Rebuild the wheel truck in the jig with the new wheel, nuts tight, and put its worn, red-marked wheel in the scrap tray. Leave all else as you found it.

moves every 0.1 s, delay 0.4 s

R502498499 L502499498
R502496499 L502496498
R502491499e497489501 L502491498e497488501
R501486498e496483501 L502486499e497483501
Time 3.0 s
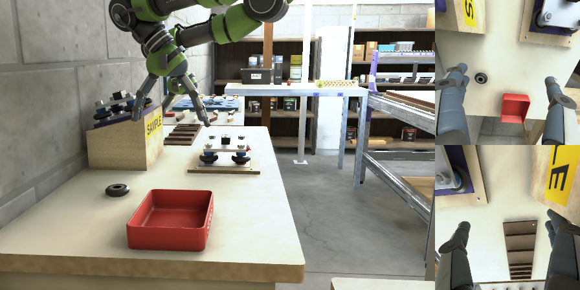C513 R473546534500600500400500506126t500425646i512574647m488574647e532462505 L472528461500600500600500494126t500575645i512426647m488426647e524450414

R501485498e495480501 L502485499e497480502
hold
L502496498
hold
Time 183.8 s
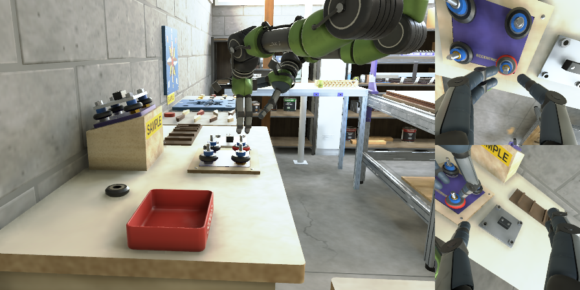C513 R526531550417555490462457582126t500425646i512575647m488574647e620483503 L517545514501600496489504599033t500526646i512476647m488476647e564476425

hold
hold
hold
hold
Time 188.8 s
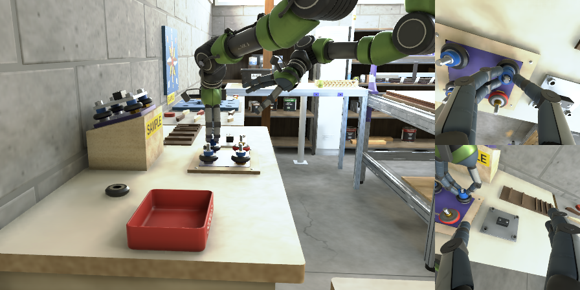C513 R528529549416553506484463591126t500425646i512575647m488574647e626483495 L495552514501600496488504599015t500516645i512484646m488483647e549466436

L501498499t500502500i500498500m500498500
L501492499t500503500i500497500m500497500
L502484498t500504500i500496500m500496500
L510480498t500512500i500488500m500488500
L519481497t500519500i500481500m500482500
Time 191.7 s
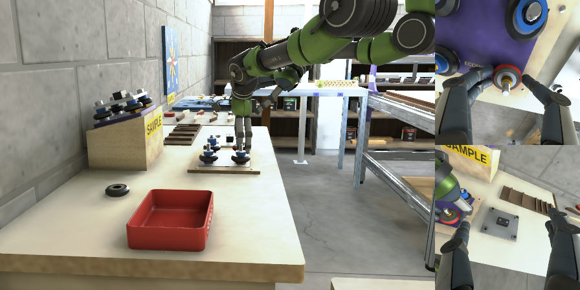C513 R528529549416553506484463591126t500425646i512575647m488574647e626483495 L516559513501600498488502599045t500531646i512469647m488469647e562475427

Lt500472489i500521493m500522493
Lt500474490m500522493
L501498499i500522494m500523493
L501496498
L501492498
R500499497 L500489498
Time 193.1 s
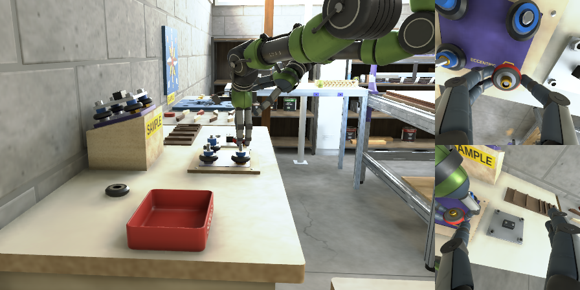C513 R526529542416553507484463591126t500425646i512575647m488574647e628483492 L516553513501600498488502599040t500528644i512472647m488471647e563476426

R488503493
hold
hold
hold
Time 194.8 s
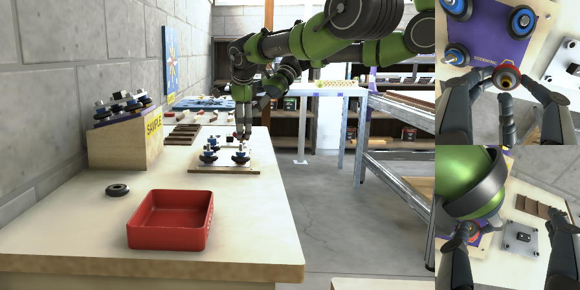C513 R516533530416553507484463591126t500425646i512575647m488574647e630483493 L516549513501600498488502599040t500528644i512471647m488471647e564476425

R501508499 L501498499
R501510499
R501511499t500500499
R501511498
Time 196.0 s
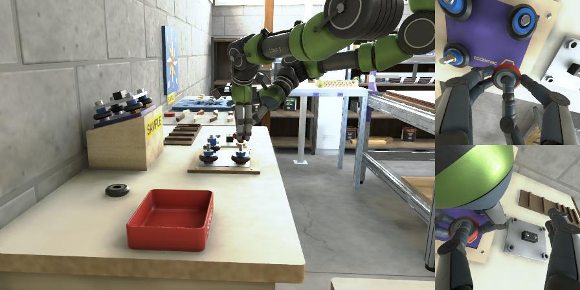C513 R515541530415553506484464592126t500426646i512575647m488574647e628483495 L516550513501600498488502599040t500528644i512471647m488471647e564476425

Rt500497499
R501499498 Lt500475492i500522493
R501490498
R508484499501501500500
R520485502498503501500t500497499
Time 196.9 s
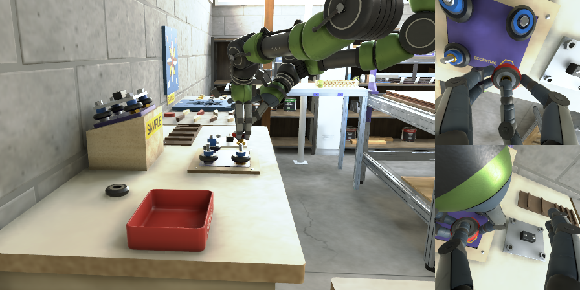C513 R516538530416554506484464592126t500424645i512575647m488574647e628483494 L516549513501600498488502599040t500528645i512471647m488471647e564476425

R510539501491506502500 L501513499
R504543499491506502500 L500508499
R499538498493505502500
R493527497496504501500
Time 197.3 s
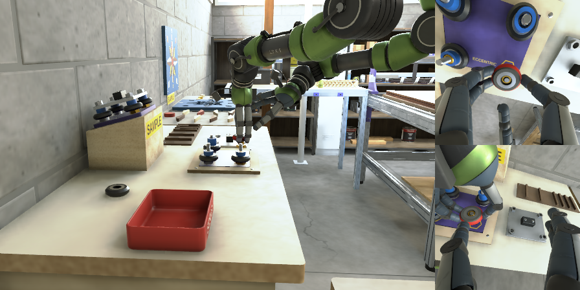C513 R527540532415553507491473596126t500424646i512575647m488574647e633482489 L516552513501600498488502599040t500528645i512472647m488471647e564476425

R491515498
R494506498499501500500
hold
hold
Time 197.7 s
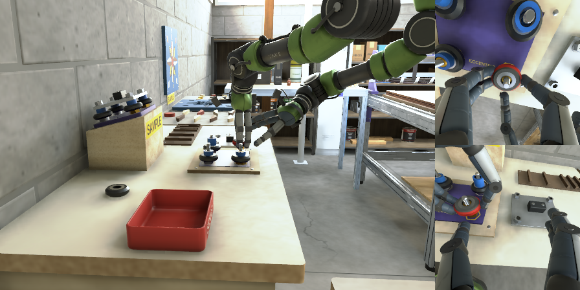C513 R528554532414551507498482598126t500425646i512575647m488574647e631482491 L516555513501600498488502599040t500528645i512472647m488471647e563475426

hold
hold
hold
hold
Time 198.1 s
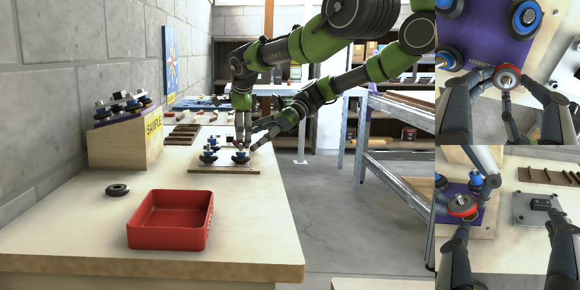C513 R526557532414551508499484599126t500425646i512575647m488574647e628483493 L516555513501600498488502599040t500528645i512472647m488471647e563475426

R499499498 L501500499
R497498498 L501501499
R494498498 L501502499
R493498498
R492499498
R492499498
R491500499
R490500501 L500499499
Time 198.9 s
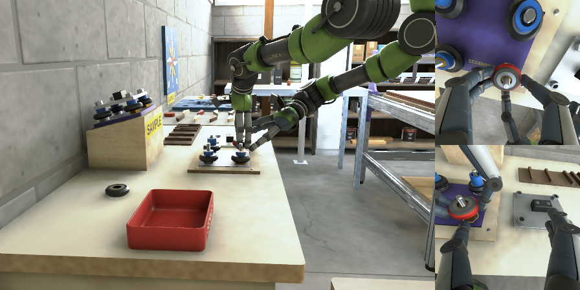C513 R525557531414551507499484599126t500425646i512575647m488574647e628483494 L516555513501600498488502599040t500528645i512472647m488471647e563475426

R489499502
R487499503t500502500
R487499503 L501499499500500500500
R487499502
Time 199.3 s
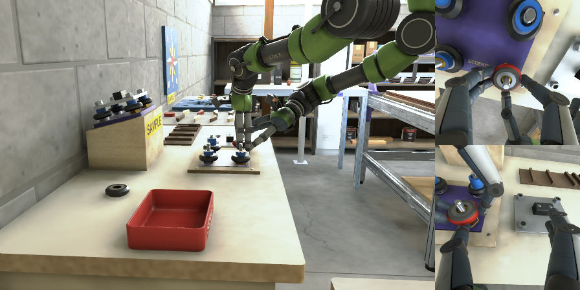C513 R522557531415551507499484599126t500424646i512575647m488574647e627483495 L516556513500600498488502599040t500528645i512472647m488471647e563475426

Rt500506503
Rt500508504 Lt500476492i500523492
Rt500509504
Rt500510505 L502498499
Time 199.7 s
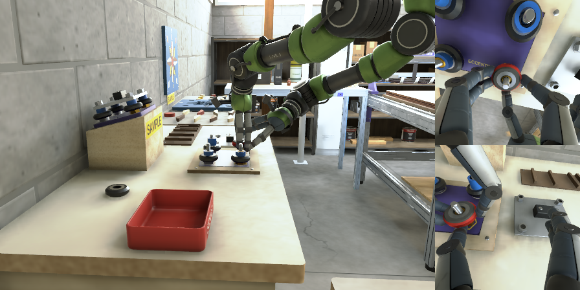C513 R521557532415552505496484599126t500421643i512575647m488574647e624483497 L516556513500600498489502599040t500528645i512472647m488471647e563475427

Rt500511505 L501496499
Rt500511505 L501495499
Rt500512505 L501494500
Rt500512505 L501492500
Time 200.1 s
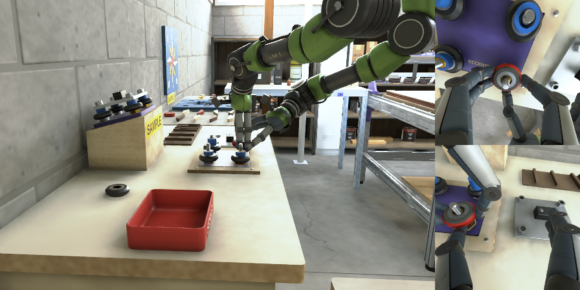C513 R520557532415552503494484599126t500420643i512575647m488574647e623483498 L516555513500600497489503599040t500528645i512472647m488471647e563475427

Rt500512505 L501491500
L501490500
L500489500
Rt500512504 L500489500
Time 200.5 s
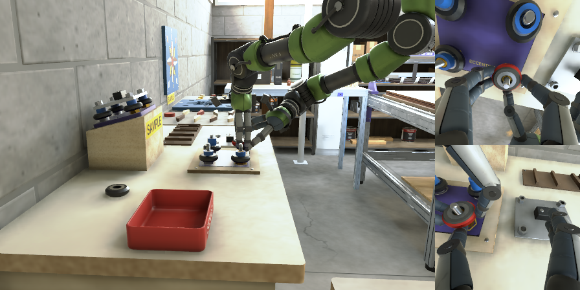C513 R520557532415552503494485599126t500422644i512575647m488574647e623483498 L516555512500600497489503599040t500529645i512472646m488471647e563475426

L500489499
Rt500512504 L500489499
L499485499
L498483499
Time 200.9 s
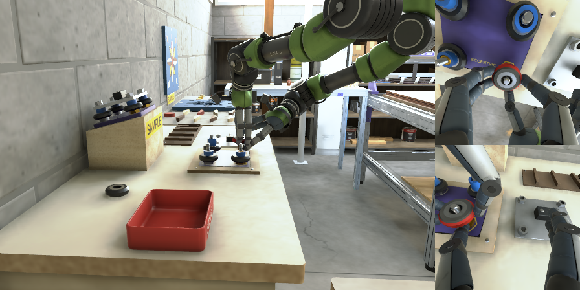C513 R520557531415552503494485599126t500424645i512575647m488574647e623483498 L516552512500600497488503599040t500529645i512472646m488471647e563475426

L499487499
L499493499
hold
hold
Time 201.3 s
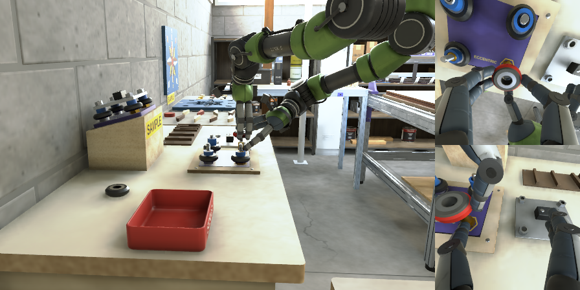C513 R520557531415552503494485599126t500425645i512575647m488574647e623483498 L517548513500600498488502599040t500529645i512472646m488471647e564476425

hold
hold
hold
hold
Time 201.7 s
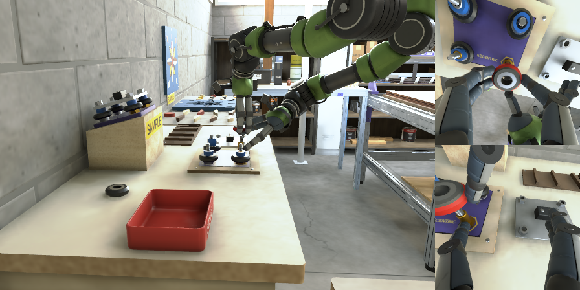C513 R520557531415552503494485599126t500425645i512575647m488574647e623483498 L517545513500600498488502599040t500529645i512472646m488471647e564476424

Rt500512505
L497501499
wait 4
R502499502t500512501i500491500m500492500 L495498487500499500500
R513497502t500513500i500487500m500488500 L491496473500497500500
R524486501 L485495455500495500500
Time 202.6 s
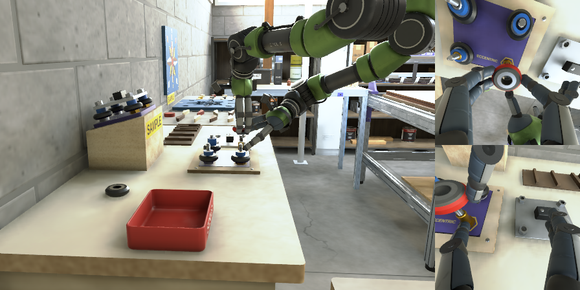C513 R520557531415552503494485599126t500425646i512575647m488574647e623483498 L516545513500600498488502599040t500529645i512472646m488471647e564476425

R531472500t500496500i500491499m500490499 L483492443500493500500
R530459499i500490499m500490499 L482490433500492500500
R524455501501503499500i500489500m500489500 L481489427500491500500
R518465510499509491500i500489500m500488500 L479490425500490500500
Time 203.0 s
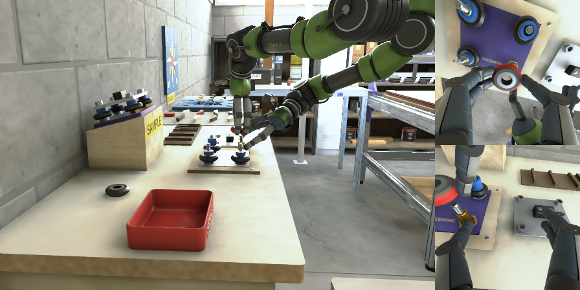C513 R522557532415552505496485599113t500434646i512564647m488564647e624483497 L514545508500600498486503599040t500529645i512472646m488471647e565477422

R517478520496517482500i500488500m500488500 L477491426499490500500
R517487531493525474500i500488500m500488500 L477492427499490500500
R519489536490529470500i500500499m500499500 L477494427499491501500
R521489539487531468500t500510502i500497500m500496500 L478496426499491501500
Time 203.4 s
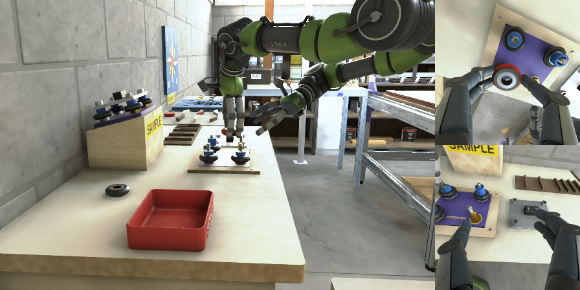C513 R531544532415552508499484599109t500427646i512553647m488552647e633482488 L507542486501600498477502597040t500529645i512472646m488471647e570481409

R522489540484532469500t500503500i500497500m500497500 L478499425499491500500
R522490540482532470500t500509499i500495500m500495500 L478503425499491500500
R521491540480531472500t500508498i500495500m500496500 L478506426499490500500
R520491537480529476500t500509499 L478508426499490500500
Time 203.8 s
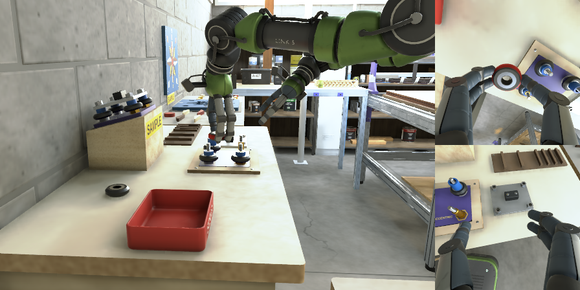C513 R537540543438575523522489597099t500427646i512543646m488542647e635481485 L499539461501600498466502594040t500529645i512472646m488471647e577483399

R519492535480527479500t500511500 L477508426499490500500
R516493529482523483500t500512500 L477508426499491500500
R513494523485518487500t500512500i500499500 L478509427499491501500
R509496514490511492500t500511500 L480518434499491501500
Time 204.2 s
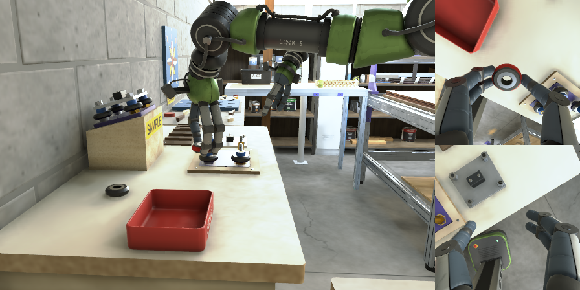C513 R545537556476595520553496585084t500438646i512539646m488538647e627483494 L492540436501600498456502590040t500529645i512472646m488471647e581483395

Rt500512500 L484529444499492500500
Rt500506499i500494499m500494499 L490539463499494500500
Rt500516498i500486498m500486498 L495542481
Rt500501500i500499500m500499500 L499537494
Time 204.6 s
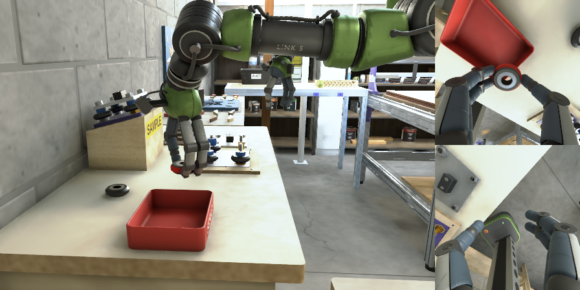C513 R551535566498600502573500568069t500451646i512538647m488537647e617482506 L484543411501600498446502584040t500529645i512472646m488471647e580483395

Rt500501501i500505501m500505501 L500528499
Ri500508501m500508501 L500516500
Rt500499500
L501501500
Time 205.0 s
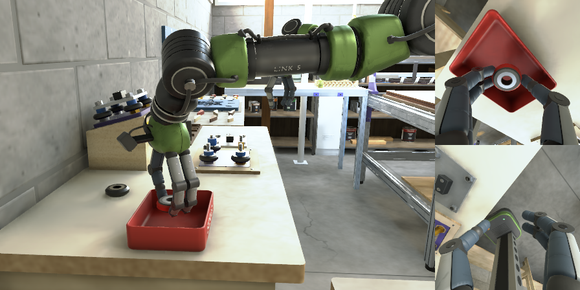C513 R551535567500600500575500567048t500464645i512530645m488530646e615482509 L481556399502600498441503581040t500529645i512472646m488471647e575483394

hold
hold
hold
hold
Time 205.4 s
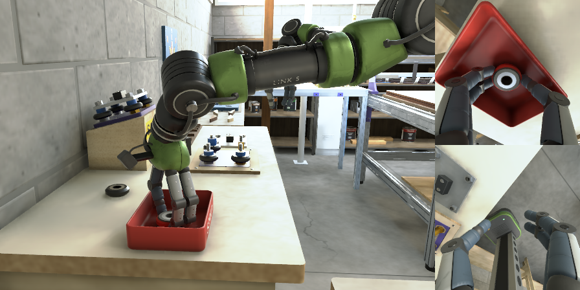C513 R551535567500600500575500567057t500462646i512537647m488536647e615482509 L480561399501600498441503581040t500529645i512472646m488471647e573482394

R501500500
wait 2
Lt500487497i500511497m500512497
L501501500500499500500t500499500i500501500m500501500
Lt500502500i500499500m500499500
L501499500t500503500i500498500m500498500
L502489500500500499500t500504500i500497500m500497500
L500476501t500507501i500493500m500494500
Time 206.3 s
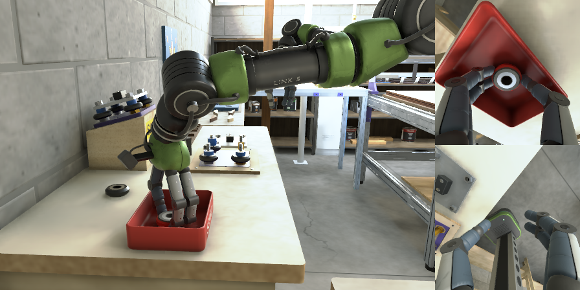C513 R552535567500600500575500567058t500462645i512537646m488537647e615482509 L480561399501600498441502581040t500529645i512472646m488471647e573482394

R501499500 L492465510500499500500t500507501
L483464520500496500500t500505501
L470475535500493500500t500502500i500498500
L461489546500491499500
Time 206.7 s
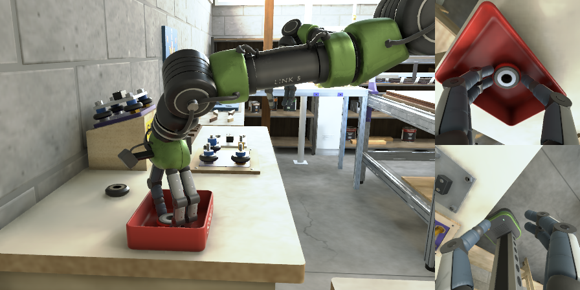C513 R551535567500600500575500567058t500462645i512537646m488537647e615482509 L480560399501600498440502580047t500532645i512468647m488467647e573482394

R500500500 L454500554500490500500
L452504556500490500500
L453505555500490500500
L456504552500491500500
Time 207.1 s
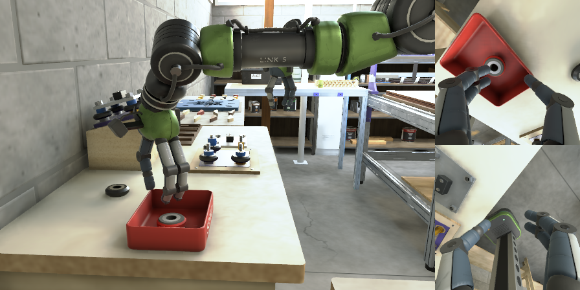C513 R552535567500600500575500567058t500462645i512537646m488537647e615482509 L474550407502600498436503577058t500538646i512463647m488463647e571482394

L462504545500492501500
L468504538500493501500
L477506528500495501500
L484507518501496501500
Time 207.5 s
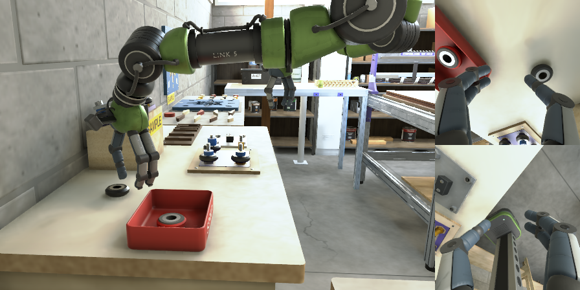C513 R551535567500600500575500567058t500462645i512537646m488537647e615482509 L457551425503600497428504569058t500538646i512463647m488463647e554478399

L492506509
hold
hold
hold
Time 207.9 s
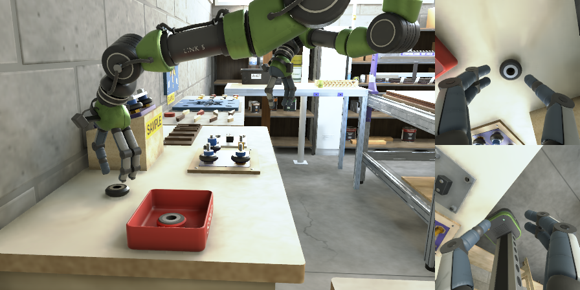C513 R551535567500600500575500567058t500462645i512537646m488537647e615482509 L447553438503600497423504563058t500538646i512463647m488463647e539471406

hold
hold
hold
hold
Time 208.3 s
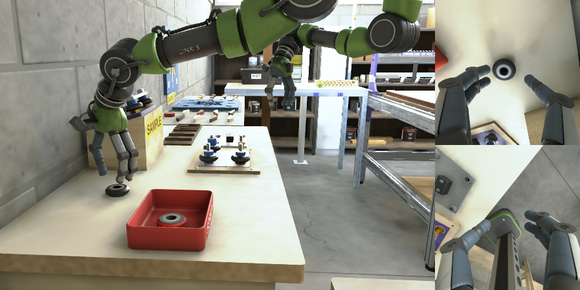C513 R551535567500600500575500567058t500462645i512537646m488537647e615482509 L445555440502600498422503562058t500538646i512463647m488463647e536469408

L502499499
L503499499
hold
L503498499
hold
L501499500
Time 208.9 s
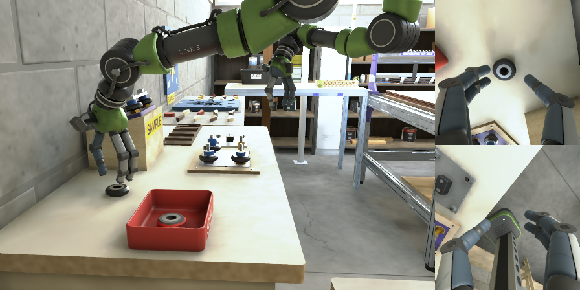C513 R551535567500600500575500567058t500462645i512537646m488537647e615482509 L445555440502600498422503562058t500538646i512463647m488463647e536469408

hold
hold
L502507498
L504516497
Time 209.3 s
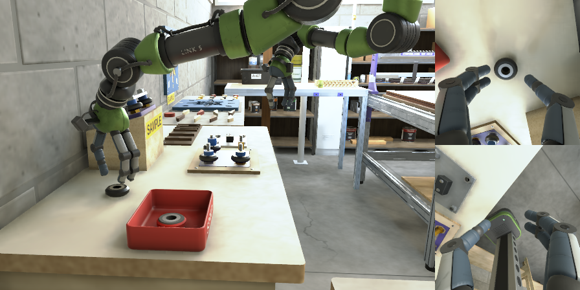C513 R551535567500600500575500567058t500462645i512537646m488537647e615482509 L446555440502600498422503562058t500538646i512463647m488463647e537470407

L504522497499500500500
L503521498
L502513499
hold
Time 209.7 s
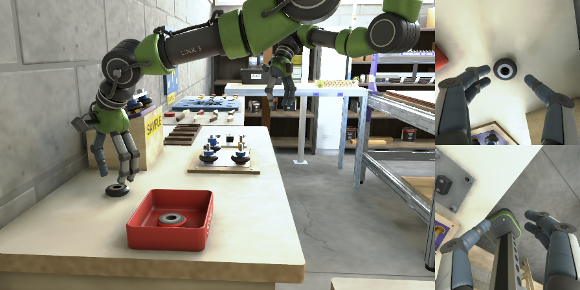C513 R551535567500600500575500567058t500462645i512537646m488537647e615482509 L446556440502600498422503562058t500538646i512463647m488463647e537470408

hold
hold
Lt500496500i500504500m500504500
Lt500495500i500505500m500505500
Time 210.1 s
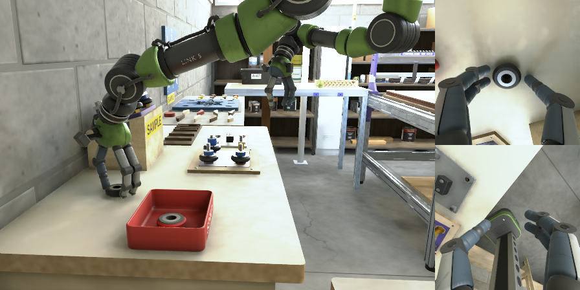C513 R551535567500600500575500567058t500462645i512537646m488537647e615482509 L446562439502600497422504562057t500538645i512463647m488463647e534468408

Li500505500m500505500
Lt500495500i500505500m500505500
Lt500495500i500505500m500506500
Lt500495500i500505500m500506500
Lt500495500i500505500m500506500
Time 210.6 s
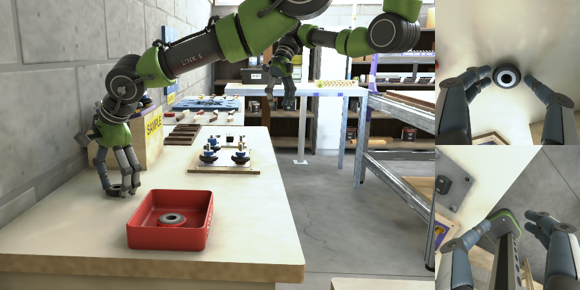C513 R551535567500600500575500567058t500462645i512537646m488537647e615482509 L446562439502600497422503562053t500536645i512465647m488465647e534468408

Lt500496499i500503499m500503499
L501501499t500487497i500509498m500509497
Lt500478493i500515496m500516495
Lt500476492i500517495m500518495
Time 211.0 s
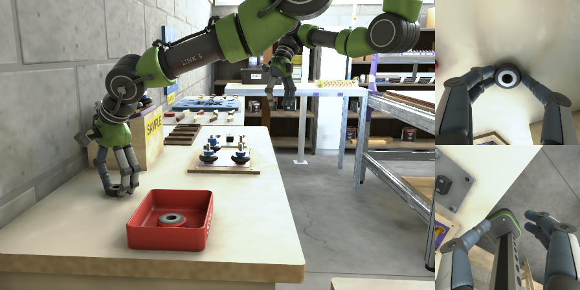C513 R551535567500600500575500567058t500462645i512537646m488537647e615482509 L446562439502600498422503562044t500533646i512471647m488472647e534468408

Li500518495m500518495
hold
hold
hold
hold
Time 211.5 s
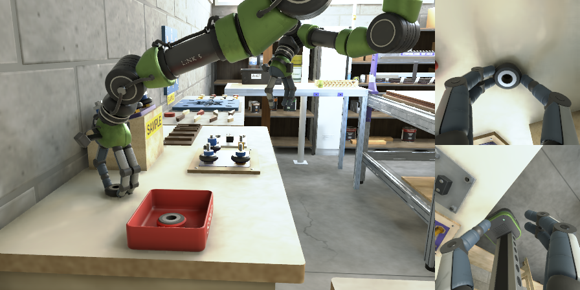C513 R551535567500600500575500567058t500462645i512537646m488537647e615482509 L446562439502600497422503562041t500530644i512472646m488472647e534468408

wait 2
L501498499
L501491499
L501481500
L502465502500503500500
L507454507500507500500
L521457521500511500500
L536467536500514500500
L548481548500515499500
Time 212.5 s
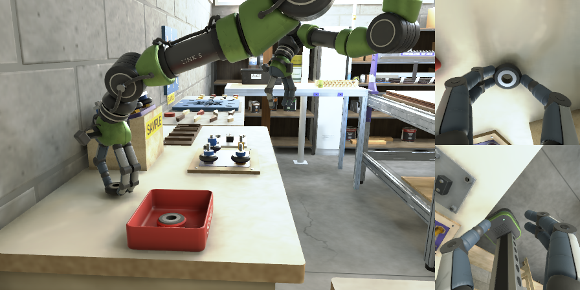C513 R551535567500600500575500567058t500462645i512537646m488537647e615482509 L446560439503600497422504562041t500530644i512472646m488472647e535469408

L553488554500516499500
L554493556501516499500
L554494556501516500500
L554495555501515500500
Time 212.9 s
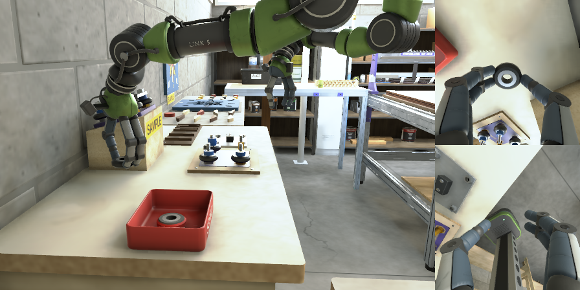C513 R551535567500600500575500567058t500462645i512537646m488537647e615482509 L452547445502600497429503570041t500530644i512472646m488472647e544474408

L554494555500515500500
L554494555500515499500
L554494555500516499500
L554495555501516499500
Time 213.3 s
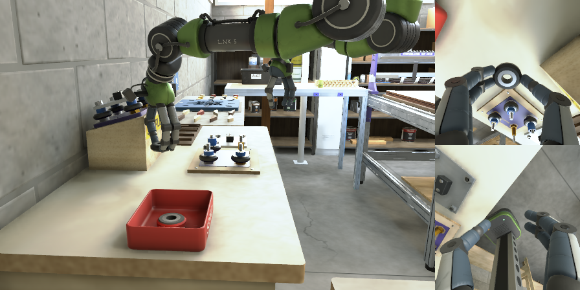C513 R551535567500600500575500567058t500462645i512537646m488537647e615482509 L470544464502600497443504582041t500530644i512472646m488472647e554477410

L554495555501516499500
L553494554501515500500
L551495551501515500500
L545498545501513500500
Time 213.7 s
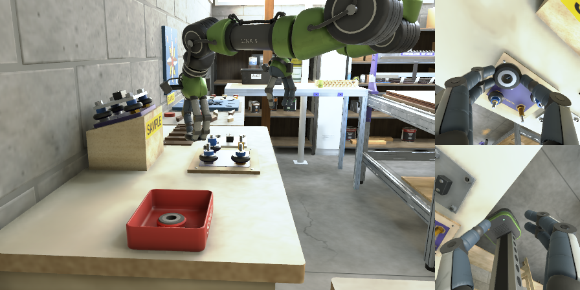C513 R551535567500600500575500567058t500462645i512537646m488537647e615482509 L488542483501600496459504591041t500530644i512472646m488472647e561478414

L538502538501511499500
L526508526500508499500
L516514514500506499500
L507511505
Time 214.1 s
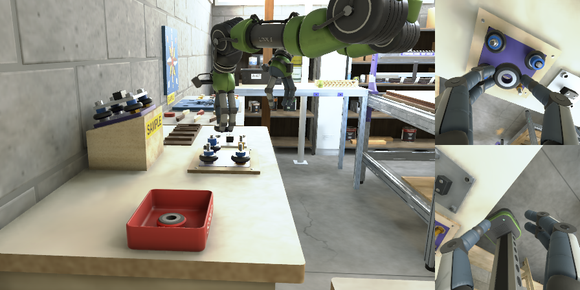C513 R551535567500600500575500567058t500462645i512537646m488537647e615482509 L506541501500600496476504597041t500530644i512472646m488472647e564478419

L503506501501502500500
hold
hold
hold
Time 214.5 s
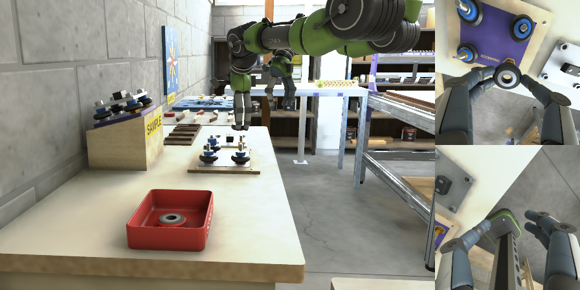C513 R552535567500600500575500567058t500462645i512537646m488537647e615482509 L516543512500600496487504599041t500530644i512472646m488472647e564476425

hold
hold
hold
hold
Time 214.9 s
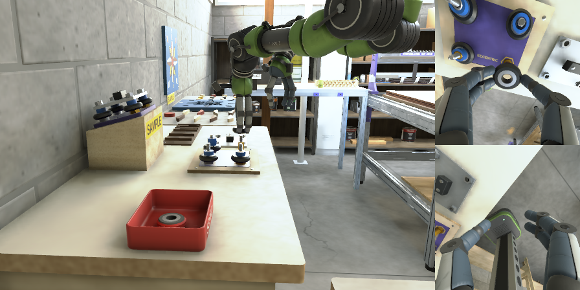C513 R551535567500600500575500567058t500462645i512537646m488537647e615482509 L516545513500600496489504599041t500530644i512472646m488472647e564476425

L500499498
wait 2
L500503498
L501507497
L501510497
L501511498
L501511498499500501500
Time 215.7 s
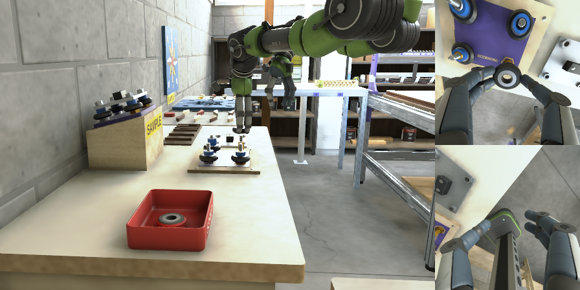C513 R552535567500600500575500567058t500462645i512537646m488537647e615482509 L516545513500600496489504599041t500530644i512472646m488472647e564476425

L501510499t500479494i500519494
L501508499
L500506499
L500505499
